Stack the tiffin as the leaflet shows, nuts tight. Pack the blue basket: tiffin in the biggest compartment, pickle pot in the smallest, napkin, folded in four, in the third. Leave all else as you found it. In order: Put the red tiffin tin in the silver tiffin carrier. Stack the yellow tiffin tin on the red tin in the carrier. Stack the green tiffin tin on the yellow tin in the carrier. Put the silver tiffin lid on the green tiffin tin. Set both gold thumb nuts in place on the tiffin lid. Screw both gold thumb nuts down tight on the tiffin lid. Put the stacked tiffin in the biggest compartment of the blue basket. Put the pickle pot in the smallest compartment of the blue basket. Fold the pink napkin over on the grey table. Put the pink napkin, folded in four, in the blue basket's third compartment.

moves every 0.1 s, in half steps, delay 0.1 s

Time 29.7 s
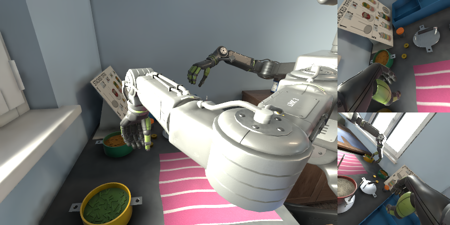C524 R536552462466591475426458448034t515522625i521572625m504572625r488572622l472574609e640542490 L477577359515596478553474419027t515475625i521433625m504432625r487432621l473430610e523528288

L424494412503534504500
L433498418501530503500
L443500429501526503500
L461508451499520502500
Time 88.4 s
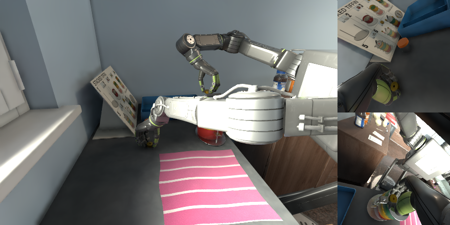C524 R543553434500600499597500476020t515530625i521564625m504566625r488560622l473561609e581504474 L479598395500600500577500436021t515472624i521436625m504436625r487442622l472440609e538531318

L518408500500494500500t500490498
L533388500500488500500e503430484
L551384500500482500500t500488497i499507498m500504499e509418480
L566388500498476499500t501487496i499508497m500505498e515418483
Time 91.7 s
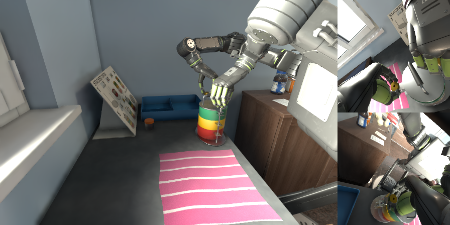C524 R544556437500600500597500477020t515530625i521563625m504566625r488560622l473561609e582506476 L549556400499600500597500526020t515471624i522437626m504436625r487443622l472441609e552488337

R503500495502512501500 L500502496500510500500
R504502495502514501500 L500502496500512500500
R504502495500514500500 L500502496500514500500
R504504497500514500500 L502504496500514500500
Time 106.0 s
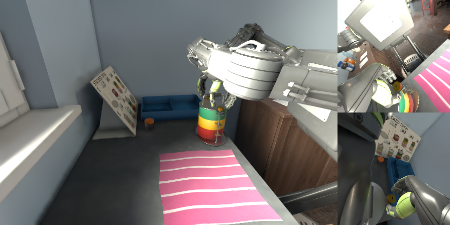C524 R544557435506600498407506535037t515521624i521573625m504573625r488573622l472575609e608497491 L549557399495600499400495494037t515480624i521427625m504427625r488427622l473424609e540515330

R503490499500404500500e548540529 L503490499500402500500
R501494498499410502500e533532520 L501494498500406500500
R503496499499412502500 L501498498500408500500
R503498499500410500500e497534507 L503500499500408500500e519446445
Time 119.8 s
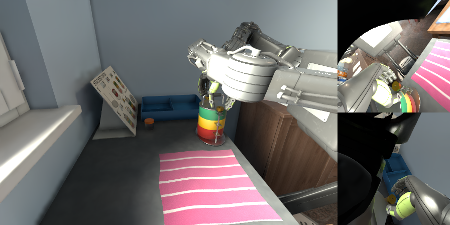C524 R544558435504600496428505569037t514521624i521573625m503573625r487573622l472575610e599494485 L548559399495600501403495525037t516479624i521427625m504426626r488427622l472425609e542517337

hold
R502496496501470498500 L503494499499470502500
R502492496499424497500 L504488500499424502500e489496439
R504490497498396499500 L504486497500396500500e486488416
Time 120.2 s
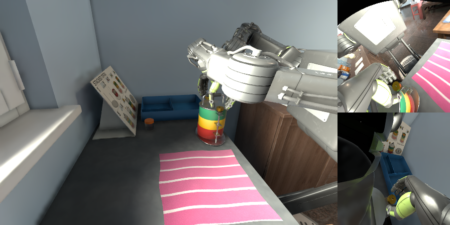C524 R544558435506600497418506557037t514521624i521573625m503573625r487574622l472575610e600494486 L548558399494600500401494509037t515479624i521427625m504426626r488426622l472424609e541517335

R504488497499392502500 L504488497500394500500e491484410
R504490497499398502500 L503492499500398500500e498482415
R501492498498404499500 L503494499500402500500e504472425
R503496499498408499500 L503498499500408500500
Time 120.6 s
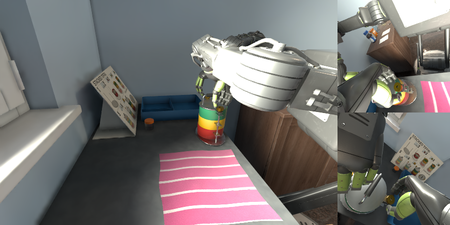C524 R545556435506600502402507484037t514521624i521573625m503573625r487574622l472575610e615504496 L549556399495600496422494437037t515479624i521427625m504426626r488426622l472424609e539514317

R503498499497410501500 L503498499502410501500
R503498499499410502500 L502498501502410501500e521442455
R502498501499410502500e473540501 L502498501500410500500
R502498501500414500500e460548497 L503498499500414500500e541402493
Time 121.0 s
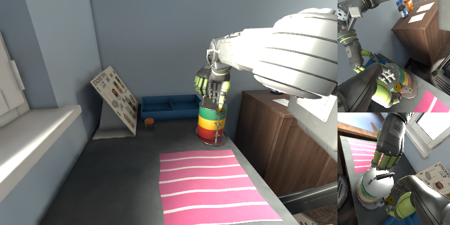C524 R545556436505600505433506426037t514521624i521573625m503573625r487574622l472575610e617510499 L549556399498600494478494403037t515479624i521427625m504426626r488426622l472424609e542504305

R504500502500416500500 L502498501500416500500
R503498499500418500500 L502498501500418500500e551404528
R503498499500418500500 L501498498502418501500
R501498498500420500500 L501498498502418501500
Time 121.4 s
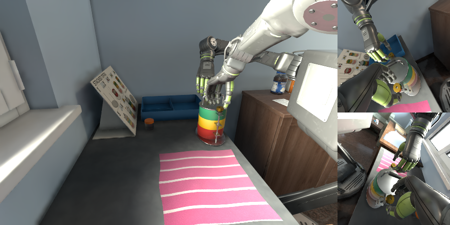C524 R545556436502600506488506401037t514521624i521573625m503573625r487574622l472575610e608517497 L549556400502600494538494408037t515479624i521427625m504426626r488426622l472424609e552484307

R500498500500414500500 L501498498500412500500e527462555
R500498500500400500500e430490456 L500498500500398500500e520478571
R500498500500388500500 L499498502502386501500
R500496500500382500500e429490445 L500498500501382503500
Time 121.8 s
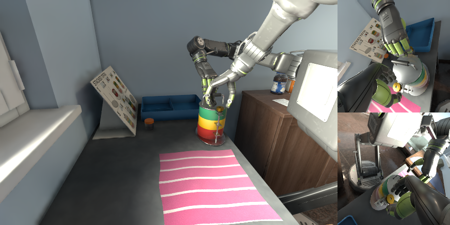C524 R545556436498600505554505416037t514521624i521573625m503573625r487574622l472575610e595517490 L549556400505600497589495454037t515479624i521427625m504426626r488426622l472424609e559474318

R502498501500384500500e440472443 L502496501499384502500e508514592
R500498500500384500500e456440444 L503496499500382500500e463566575
R497498501501402498500e472436451 L502500496501400498500e450582556
R498496499501446498500 L502500496498444499500
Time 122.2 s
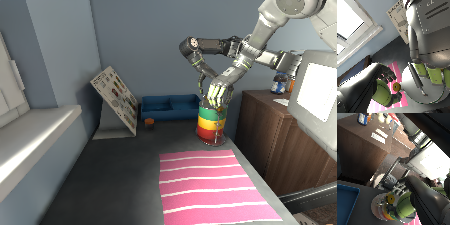C524 R544556437496600501599504486037t514521624i521573625m503573625r487574622l472575610e582511478 L548556401504600502593496537037t515479624i521427625m504426626r488426622l472424609e560477337

Le490520513
L504498500500498500500
R503498499502500501500
hold
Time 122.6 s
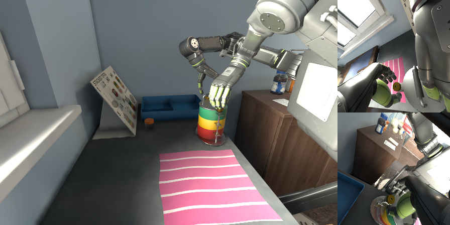C524 R544556437496600500600504500037t514521624i521573625m503573625r487574622l472575610e581506475 L548556401504600502586496551037t515479624i521427625m504426626r488426622l472424609e557483341

hold
R502504496499500502500t501510500i500490500m501490500r500494500l500492500e504496502 L502506496501500498500t500491500i500508500m500510499r500510500l500509500
R503508495498500504500t501504500i500498500m501499500l500494500e505492503 L501512494502500496500t500497500i500501500m500502499r500506500l500506500e485520495
R504508497t501508499i500496499m500498499r500493500l500494499e504490500 L501512494t500493499i500502500m501502499r500506500l500505500e481526493
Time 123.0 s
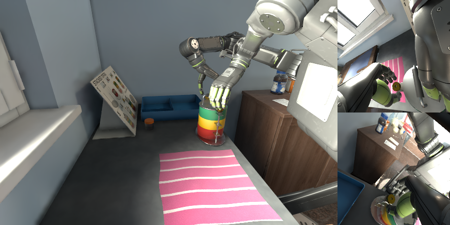C524 R544557437495600500600505501028t515525624i521568626m504568626r487571622l472571610e581506475 L548557400505600502586495550029t515475624i521431625m504431625r487431622l472429609e556483341

R502508496t500504500i500495500m500495500r500494500l500495499e503492499 L500508496t500497500i500504500m500505500r500505500l500505500e484524497
Rt500503500i500496500m500495500l500496500e501496498 Li500504500m500504500e488520501
R501498498499508502500t499497500i500499500m500495500 L503500499502508501500t499498500i500504500m500504500e485522495
R501500498499548502500t500502499i500499499m500500499r500497499l500498500 L503500499502548501500t499500500i501500500m501500500r500502499l500502500e471532467
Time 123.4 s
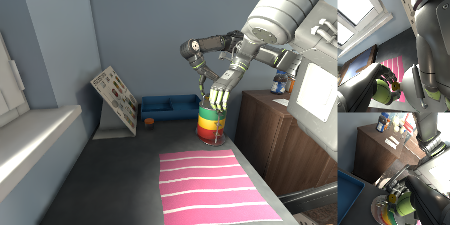C524 R544559436495600500600505500023t516529624i521566626m504566626r487564622l472565609e581504475 L548559400505600503586494550023t515472624i521434625m504434625r488437622l472435609e553488340

R504500497500592500500t500507498i500496499m500498499 L503500499502592501500t500496499i500503499m500502499
R503498495500612500500t501513497i499493498m500497498 L504498500502612501500t501491498i500505499m500503499r500501500e467532416
R503498495500616500500t501507499i499495499m500498499 L505496498502618501500t501488497i499506499
R503498495497618501500 L506498496503618499500m500504499
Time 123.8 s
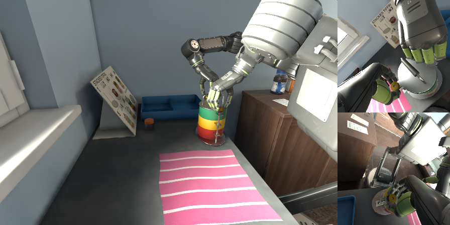C524 R545559437495600504579506439021t516530624i521566625m504566625r487561621l472564609e587505481 L549559400506600499599494486021t516471624i521435625m504434625r488438622l472436609e546494328

R503498495497616501500e578504554 L506498496503616499500t500489497i500506498m501505498r500502500l501502500e484540402
R503498495500608500500t500507498 L504498495502608501500m501506498
R501498494500600500500 L504496495502600501500
R501498494499594502500e567494527 L504496497502594501500
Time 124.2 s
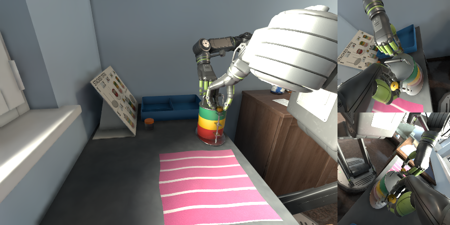C524 R545559436500600506508506401022t515529624i521565625m504566625r487561621l472564609e603506492 L549559399504600496557494418020t516470624i522436625m504434625r488440622l473438609e542503308

R500498496497590501500 L502496496503592499500
R500498496497590501500t500510498 L502496496503590499500
R498498495500588500500t500512497i500496499e539480505 L502496496502588501500
R498498495500582500500t501512497i500495499 L502496496502584501500e489552524
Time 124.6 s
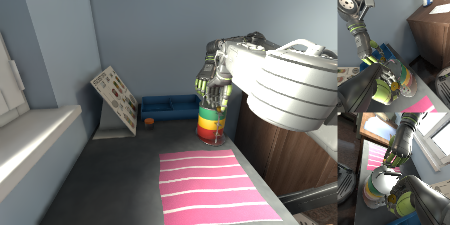C524 R545559436503600504444505417021t515529624i521564625m504566625r487561621l472564609e616505497 L549559399501600495494495400020t516470624i522436625m504434625r488440622l473438609e541514302

R500498496500580500500 L502496496502584501500
R500498496500580500500m500498500e504490497 L502496496502582501500
R500498496500580500500e485508499 L502496496502580501500
R499498497500580500500t503511497e469516496 L502496496502582501500
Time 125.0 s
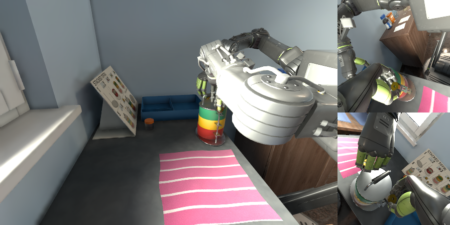C524 R545559435504600502407505463021t513529624i521564625m504566625r487561621l472564609e621501497 L549559399498600497438496422020t517470624i522436625m504435625r488440622l473438609e539523309

R498500499501588498500t504511497e448514489 L500496496501590503500
R498498499501600498500t504512497i499494498m500496499r500499500l500498500e430498476 L499496497501598503500
R498498499503608499500 L499496497499608502500e511474594
R498498499503612499500 L499496497499612502500e518444593
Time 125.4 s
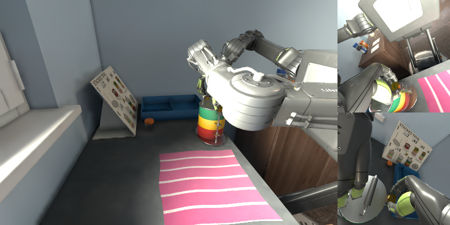C524 R544559435505600497404505529020t514530624i521565625m503566625r487561621l472563609e611502495 L549559398496600500403496478020t517470624i522436625m504435625r488440622l473438609e539526323

R500498500503584499500 L499494497499584502500t497489497i499505499m500505499e519446564
R500498500503538499500 L501494498499538502500
R501498498503510499500
hold
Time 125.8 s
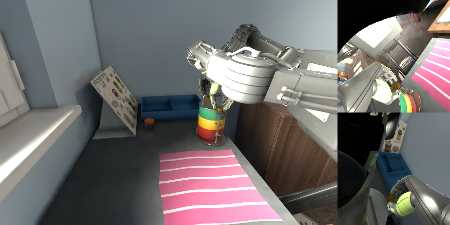C524 R544559435503600496428505569020t515530624i521565625m503566625r487560621l472562609e599496486 L548559399497600503403496525020t517470624i521435625m504434626r488440622l473438609e541518336

hold
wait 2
R503498499 Lt496490497m501505498
hold
hold
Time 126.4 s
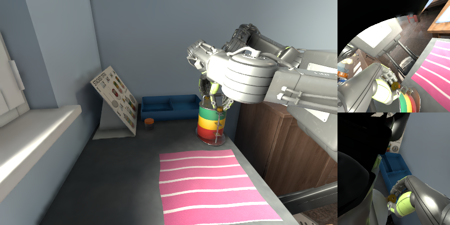C524 R544559435503600496428505570020t515530624i521565625m503566625r487560621l472562609e598496485 L548559399497600502403496525020t517470624i521435625m504434626r488440622l473438609e541518336

Rt501508498i500495499m501498499 Lt498493498i500504499m500504498
R503496499t500502500i500499500m500499500 Lt500498500i500501500m500501500
Rt500498500i500502500m500502500r500502500l500502500 Lt500502500i500498500m500499500r500498500l500498500
Rt500496500i500503500m500504500r500504500l500504500 Lt500503500i500496500m500496500r500496500l500496500
Rt500493500i500506500m500507500r500509500l500509500 Lt500507500i500493500m500493500r500491500l500491500
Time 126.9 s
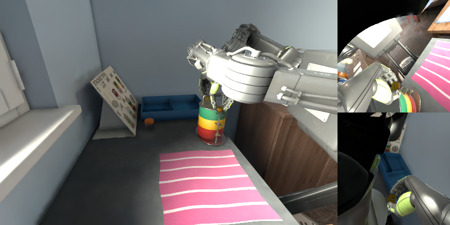C524 R544559435503600496428505570023t515529624i521566626m503567626r487561621l472562609e599496485 L548559399497600502403496525022t517471624i522434625m504433626r488440622l473438609e542518336

Rt500493500i500507500r500511500l500511500 Lt499507500i500493500m500493499r500490500l500490500
R501498498i500504500m500503500l500509500 Li499496500m500496499r500490500l500490500
hold
Lt499501500
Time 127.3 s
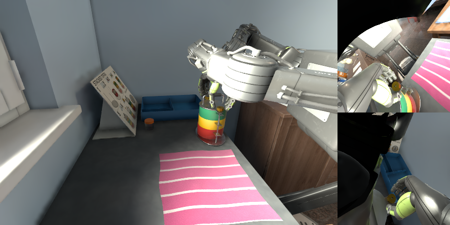C524 R544559436503600497428505570037t515522624i521573625m503573626r487572621l472574609e599496485 L548559399496600502403496525036t516478624i521427625m504426625r488429622l473427610e542517336

Lm500501500
R502496496500486500500 L502496496499486502500
R502492496498442499500 L504490497498442504500
R504488497498404499500 L503486499498404504500e487488428
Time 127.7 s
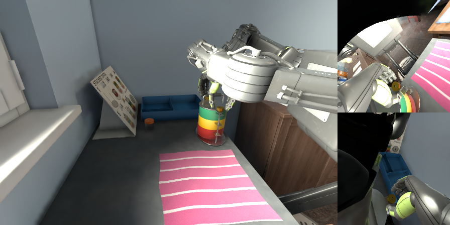C524 R544559435504600497426505567037t515521624i521573625m504573625r487573621l472575609e599496486 L548559399495600501402495522037t515479624i521427625m504427625r487426622l473424609e541517336

R506488496500392500500 L504486500499392502500e491482412
R504488495499394502500 L504488500500394500500e496480414
R502490496499402502500 L503492499502400501500e502474419
R503494499499408502500 L503498499502408501500e508470426
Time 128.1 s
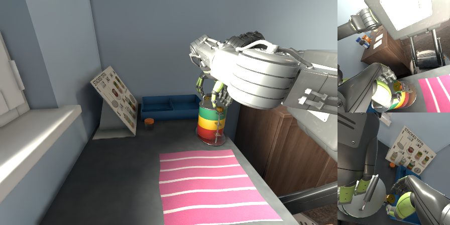C524 R545557435506600500400506500037t515521624i521573625m504573625r487573621l472575609e614505496 L549556399494600496414493450037t515479624i521427625m504427625r487426622l473424609e539514319

R502496501499410502500 L503498499502410501500
R502498501499410502500 L502498501502410501500
R502498501499410502500e481532502 L502498501502410501500e527430466
R503498499499412502500 L503498499502412501500e537408482
